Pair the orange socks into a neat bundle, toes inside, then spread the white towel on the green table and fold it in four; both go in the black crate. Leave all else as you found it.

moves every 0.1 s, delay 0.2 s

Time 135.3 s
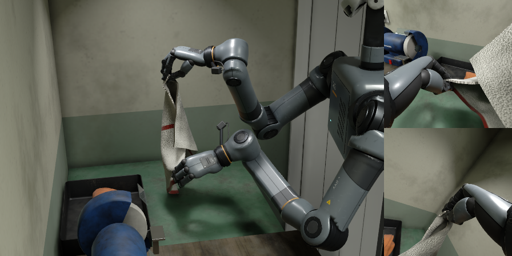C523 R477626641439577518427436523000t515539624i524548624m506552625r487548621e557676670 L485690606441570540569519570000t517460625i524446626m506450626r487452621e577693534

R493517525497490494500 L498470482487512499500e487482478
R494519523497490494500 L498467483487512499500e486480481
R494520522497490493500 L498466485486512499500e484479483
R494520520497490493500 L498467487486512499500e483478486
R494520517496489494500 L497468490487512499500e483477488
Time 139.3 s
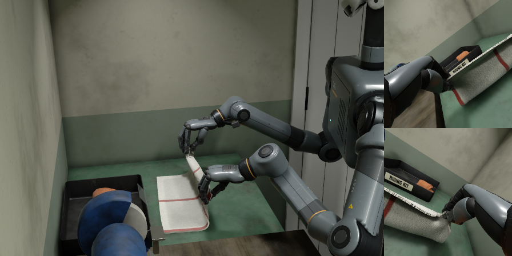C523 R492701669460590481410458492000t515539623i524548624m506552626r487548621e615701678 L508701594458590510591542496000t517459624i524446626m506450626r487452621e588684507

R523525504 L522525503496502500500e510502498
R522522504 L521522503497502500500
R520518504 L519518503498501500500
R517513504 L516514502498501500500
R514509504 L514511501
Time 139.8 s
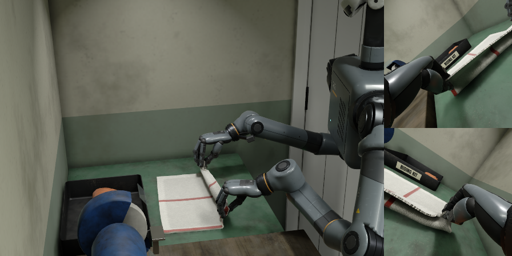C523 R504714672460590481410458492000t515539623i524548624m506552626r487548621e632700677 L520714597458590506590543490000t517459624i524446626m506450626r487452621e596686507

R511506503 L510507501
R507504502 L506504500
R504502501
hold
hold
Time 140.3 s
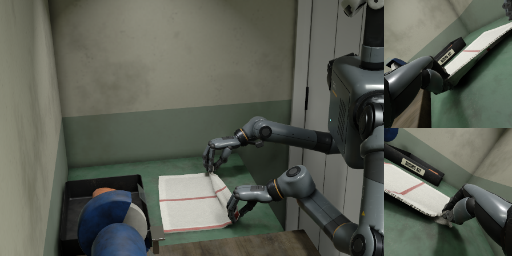C523 R511719673460590481410458492000t515539623i524548624m506552626r487548621e640697677 L527719598458590505590543489000t517459624i524446626m506451626r487452621e600688507

hold
Rt506533483i499482491m500488494r500502500 L499500499t505464481i498523489m500510493r500498500
Rt504514493i500499498m500501497r499508500 Lt502485492i499507496m500497498r499489501
Rt502490500i501516502m500511499r498518500 Lt500511499i501489499m500483499r498479501
Rt502481500i502524501m500516499r498520500 Lt500520500i502483499m500480501r498478500
Rt503478501i502523500m500516499r499514500 Lt500524500i502482498m500483499
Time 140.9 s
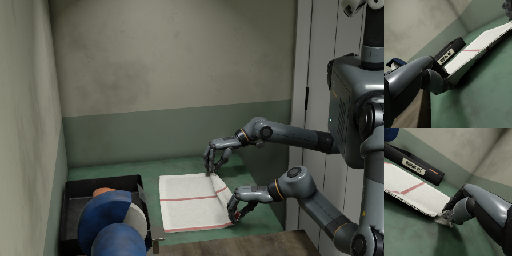C523 R511720673460590481410458492000t515540623i524549624m506555625r487552621e640697677 L527719598458591505590542489000t517458623i524444626m506448625r487447621e600688507

Rt501485501m500513500r499510500 Lt500516500i501488499m500489499
Rt500495500i501505499m500506500 Lt500506500i500496500m500495499
Rt499501500 Lt499500500r500499500
Rm500499500 Li500502501m500500501
Rt500501500 Lt500499500
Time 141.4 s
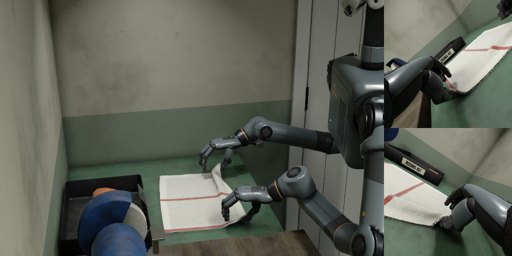C523 R511719673460590481410458492037t517520623i526573624m506573624r485572621e640697677 L527720598458591505590542489038t517480623i526426625m506427624r485428621e600688507

R500499500500500499500 L500499500500499499500i500501500
R502498500501500497500 L502498501500498497500
R504495500503499494500 L504495502500495494500
R505492500505498491500 L505492502500492491500
R506490501506498489500 L506490502500491488500e495511518
R507489500506498487500 L506488502500490487500
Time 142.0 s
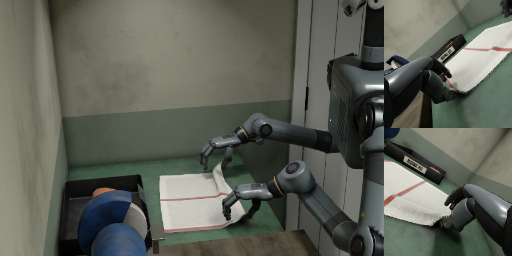C523 R513718673466593484407464489036t517521623i526573624m506573624r485572621e639698678 L528718598464593503593536494036t517479623i526428625m506427625r485427621e600689509

R505485499506498487500 L504484502500490486500
R501479499506498487500 L502479501500490486500
R495475499506498488500 L495475500499491488500
R486475497505498490500 L485473499499492490500
R474480495503498493500 L473479497500494493500
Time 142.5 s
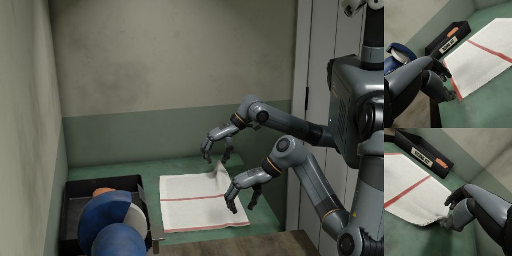C523 R515709674488599495402488483036t517521623i526573624m506572624r485572621e629698685 L531710599488599500599512512036t517479623i526428625m506427625r485427621e597696522

R462488494502499496500 L462488494500497496500e475495512
R456496493 L455497492
R454503493 L453503492
R453508493 L452507492
R454510493 L452510493
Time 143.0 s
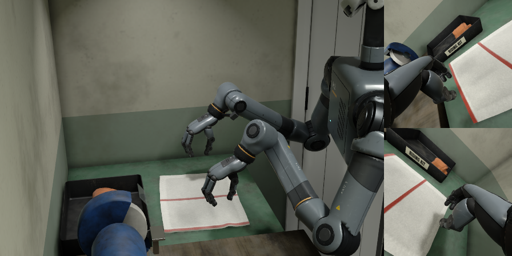C523 R498702671498600500402498481036t517521623i526573624m506572624r485572621e603696690 L513703595498600500598502519036t517479623i526428625m506427625r485427621e584695532

R454511493 L452511493e480490501
R456511493 L455510493e480489501
R464509494 L462508493
R475506496 L474506495
R487504498 L485503497
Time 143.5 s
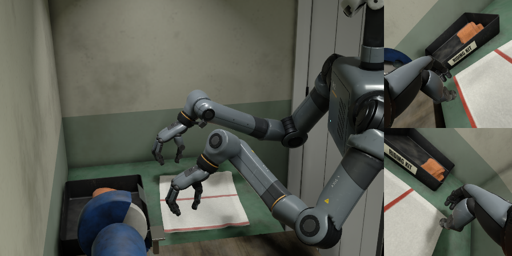C523 R473707667498600500402498481036t517521623i526573624m506572624r485572621e582691687 L488708591498600500598502519036t517479623i526428625m506427625r485427621e573690533

R496501499
L499500500
R500500500
hold
R501503501 L500503501
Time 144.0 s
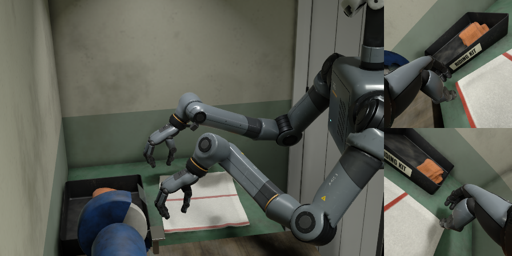C523 R468709666497600500402497481036t517521623i526573624m506572624r485572621e577689685 L483709590497600500598503518036t517479623i526428625m506427625r485427621e570689534

R504508503500501500500 L499507503500501500500
R507514506500503500500 L498513506500502500500
R509520509500504500500 L496518508500504500500
R509521509500503500500 L496520508500504500500
R508521507500503500500 L497519507500503500500
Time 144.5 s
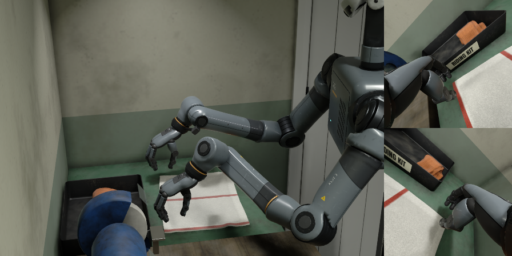C523 R470713668497600500401497484036t517521623i526573624m506572624r485572621e579690685 L482713592497600500599503516036t517479623i526428625m506427625r485427621e571689535

R506517505 L498517505
R503513502500501500500 L499513502
R501510501 L500510500
R500507500 L500507499
R500504499 L500504500
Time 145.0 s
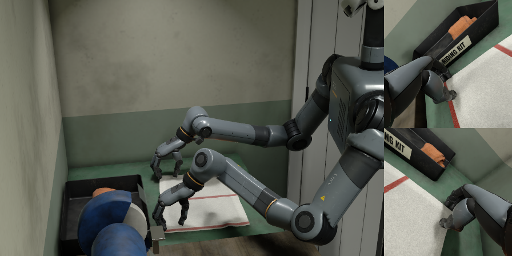C523 R473723671497600500401497488036t517521623i526573624m506572624r485572621e585693685 L480722594498600500599502513036t517479623i526428625m506427625r485427621e571690536

hold
hold
hold
R500501500t500504500i500497500m500495500r501494500 L501503500t500495500i500505500m500505500r500505500
R502501501 L503502500
R503501501t500504500 L504502500i499505500m500505500r500505500
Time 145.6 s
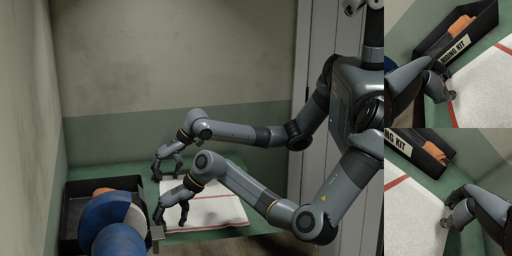C523 R473724670497600500401497488035t517521623i526573624m506572624r485572621e585694685 L480723594497600500599503513035t517479623i526428625m506428625r485428621e572690536

R502501500t500504500i500497500m500495500r501494500 L503502499t500496500i499506500m500505500r501506500
R502501500t500504500i500497500m500495500r501494500 L503502499t500496500i499506500m500505500r500506500
R503501501r501494500 L503502500i499506500m500505500r501506500
R503501501t501504500i500497500m500495500r501494499 L503502500t500497500i499506500m500505500r501506500
R502501501t500503500i500497500m500495500r501494500 L503502500t500496500i499506500m500505500r501506500
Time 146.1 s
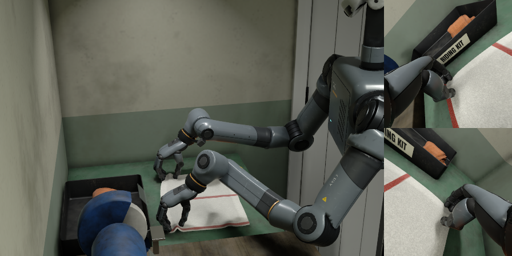C523 R475724671497600500401497488023t516527623i525568624m506565624r486562621e587694685 L482723595497600500599503513021t517473623i525436625m506436625r486437621e573691536

R502501500t500503500m500495500r501494500 L503502500i499507500m500505500r501506500
R503501500t500503500i500497500m500495500r500495500 L503502500t500496500i499507499m500505500r501506500
R503501500t500503500i500497500m500495500r501494500 L503502499t500496500i499508499m500505500r501506500
R503501501t500503501i500497501m500495500r501494500 L504502499t500496500i499507499m500505500r501506499
R503501501t500503501i500497501m500495500r500494500 L504502500t500496500i499506499m500506499r501506499e501499496
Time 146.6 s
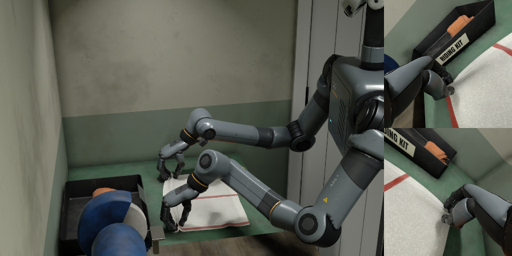C523 R476724671497600500401497488014t517532623i525565624m506559625r487555621e588695685 L483723595497600500599503513009t516468623i524443625m506442625r487444621e573691536

Rt500503500i500496500m500494499 L504502500t500495500i499507498m500506499
R501501500t500505500i499494500m500494500 Lt501494500i500503499m500506499
Rt500506500i499494500m500494500 Lt501499500m500506500
Ri499495500m500494499 Lt502484495i499511496m500505497
Rt500503499i499493499m500498498 Lt504470487i498520491m500509494
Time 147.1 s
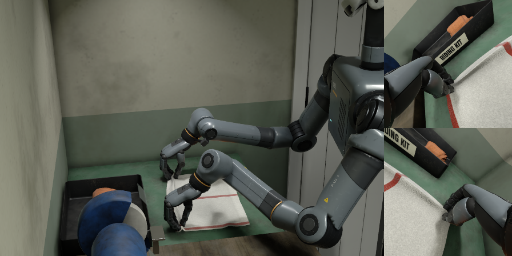C523 R477724671497600500401497488004t517535624i525559625m506553626r487548621e589695685 L485723595497600500599503513002t516466624i524446626m506448626r487452621e574691535

Ri499492499 Lt506459479i498526487m500512492
hold
R502499501500500501500i499493499 L502499500500501501500
R504494501500500502500t502515496i499493497m500495498 L504494500500501502500
R509486501500500504500t504529489i499485493m500491496 L510487500500501504500
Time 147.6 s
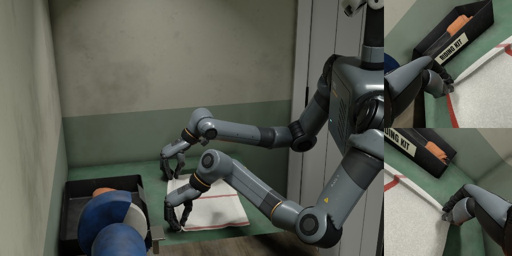C523 R477724671497600500401497488002t516535624i524553626m506553625r487547621e589695685 L485723595497600500599503513000t516464624i524447625m506449625r487452621e574691535

R515478501499500506500t506542479i498479488m500487493 L515479501500502506500
R521476502499500507500t507544478i498477488m500486493 L521477502500503507500
R525477503499500507500e527506500 L526479502499503507500
R527482503499500507500 L529483503499502507500
R529486502499500507500m500485492 L531487503500502507500
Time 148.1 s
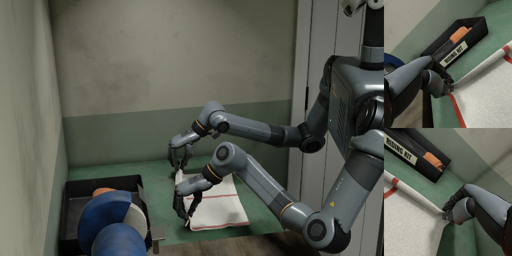C523 R485714672487599499402487488000t516538624i524554626m506553626r487547621e597697687 L492714596487599500599513509000t516464624i524447625m506448625r487452621e578692531

R531491503500500507500 L533492503500503507500e519504487
R532496503500500507500 L535497503500503507500e520503486
R532502503499500507500 L535503503500503507500e522502486
R531506503499500507500 L533508503500502507500e523501487
R528512503499500507500 L530513503500502507500
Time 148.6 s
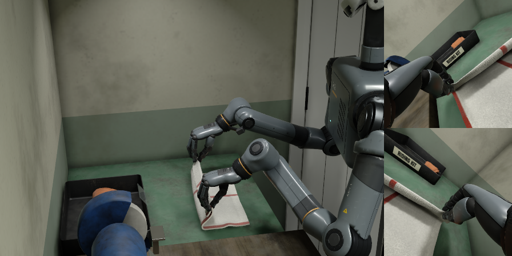C523 R501709674473596497404473488000t516538624i524554626m506553626r487547621e618699686 L509709598473596500596527504000t516464624i524447626m506448625r487452621e589695525

R524516503499500507500 L526516502500503507500
R519517502499500506500 L521518501500503506500
R514515501500500506500 L515517501500502505500
R509513501500500504500 L509513501500501504500
R505509501500500502500 L504509500500501502500
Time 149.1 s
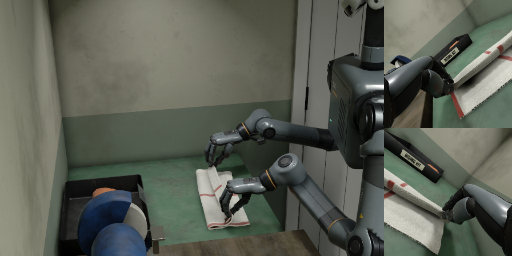C523 R514716675461592495409461489000t516538624i524554626m506553626r487547621e640696682 L523716600461592501592539500000t516464624i524447626m506448625r487452621e601695518

R502505501 L502506500
R500502500
hold
hold
Lt506462480
Rt505533484i498480491m500490494r500504500 Lt505469485i498520491m500508495r500497501
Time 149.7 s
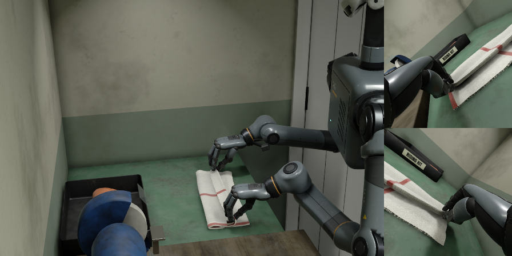C523 R515719676458591495410458489000t516538624i524554626m506553626r487547621e645695680 L525719600458591501591542499000t516464624i524447626m506448625r487452621e604694516

Rt502511494i500498497m500504497r499515502 L500500500500500501500t502489495i500502497m500495498r499492500
Rt501488499i501514500m500519500r498523500 Lt501510500i501485500m500481501r498480501
Rt501482500i502517500m500515499r498518500 L500500500t501516500i502481499m500484500r498479500
Rt501478501i502519499m500516499r499509499 Lt501519501i502480499m500482500
Rt500488501i501509499m500507499r499506499 Lt500512500i501490499m500492499r499492500
Rt500496500m500503500 Lt500504500i500497500m500497500
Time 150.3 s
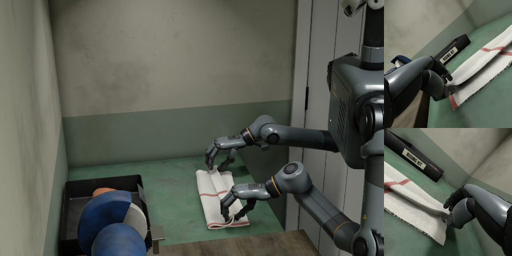C523 R515719676458591495410458489024t517528623i525568626m506568625r486568622e645695680 L525719600457590501590543499024t517473623i525433625m506432625r486433621e604694516

Rt500501500i500499500 Lr500498500
Lt500499500
Li500501500
R501500500500500499500 L501500500500500498500
R504500500500500496500 L504499499499500495500
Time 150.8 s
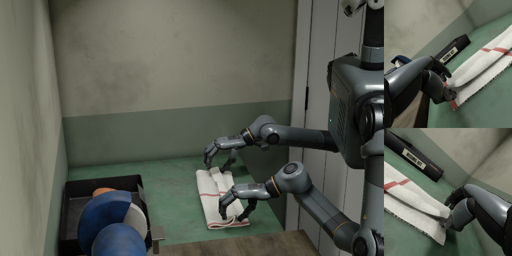C523 R515719676458591495410458489036t517521624i526573625m506573625r485573621e645695680 L525719600457590501590543499036t517480623i526427625m506427625r485427621e604694516

R507499501500500491500 L508499499499500491500e498501503
R509499501501500486500 L511499499499500486500e498502505
R512499501502500483500 L514498500499500483500e500504508
R514499501502500482500 L517499500499500483500e501505509
R515498501501499483500 L517497500499500484500e501504509
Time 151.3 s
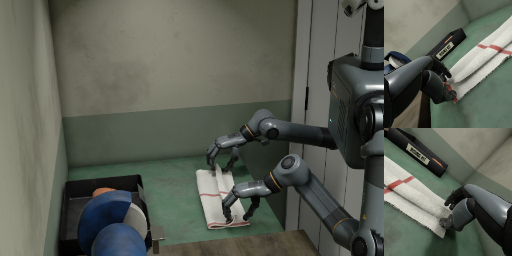C523 R519719676473596497404473488036t517521624i526573625m506573625r485573621e643695683 L529719600473596500596527498036t517479623i526427625m506427625r485427621e603695517

R515497501501499484500 L514493499499500486500e499504510
R510490501502500487500 L506486501499500491500e494504510
R502483500501500491500 L498480503500501495500
R488479499 L489479507500505498500
R474479499 L482482513500510499500
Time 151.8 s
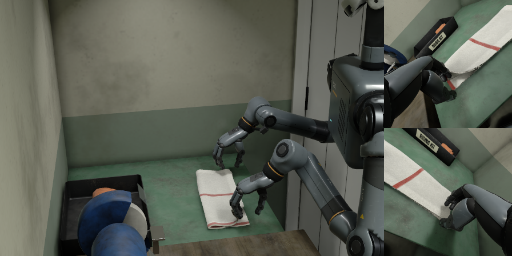C523 R527716677501600500401501488035t517521624i526573625m506573625r485573621e636694690 L537715600497600500600503498036t517479623i526427625m506427625r485427621e603697523

R462484499 L477488518500514499500
R452488498 L475492522500517500500
R448491497 L475494522500518500500
R448492497 L475494523500519500500
R449490499 L478495525500519500500
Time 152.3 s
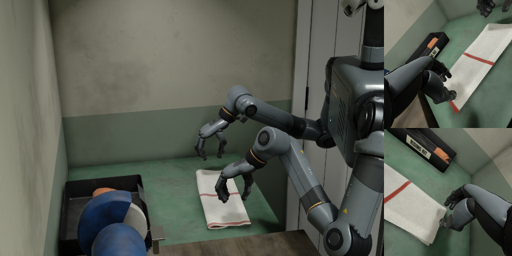C523 R508707676503600500401503487035t517521624i526573625m506573625r485573621e614696694 L526708609499600500597501474036t517479623i526427625m506427625r485427621e590696528

R450487500500498501500 L482497527501518500500
R451483502500496502500 L489499531501518500500
R453479504500495503500 L495501536501518500500
R454475505499494504500 L498503539501518500500
R455475506499493504500 L500504539501518500500
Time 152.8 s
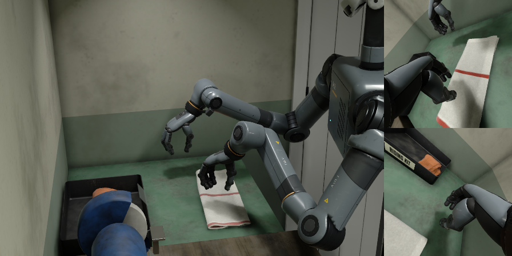C523 R481700675503600500401503484035t517521624i526573625m506573625r485573621e586689694 L516706624500600500581500442036t517479623i526427625m506427625r485427621e575692534

R454475506499493504500 L500504539501519501500
R454475505500493504500 L500504539501519501500
R454475505500493504500 L500504540500518500500e479485522
R454474506499493504500 L501503540500518500500e473477520
R455475507499493504500 L500503540501518500500e469470518
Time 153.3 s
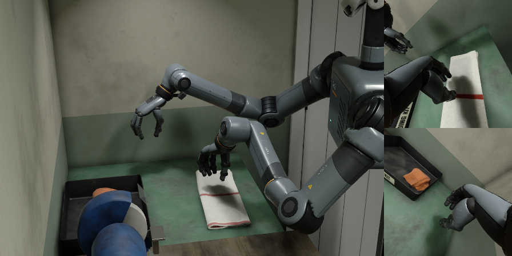C523 R455686677498600499404497471035t517521624i526573625m506573625r485573621e563674692 L515708646499600501556501417036t517479623i526427625m506427625r485427621e565687545

R457477506500494504500 L499504539501518500500e473469522
R465482504500495503500 L499504538501518500500e482475528
R477488503500497503500 L500503536501517500500
R488493502 L501503529501513500500
L501502520501509501500
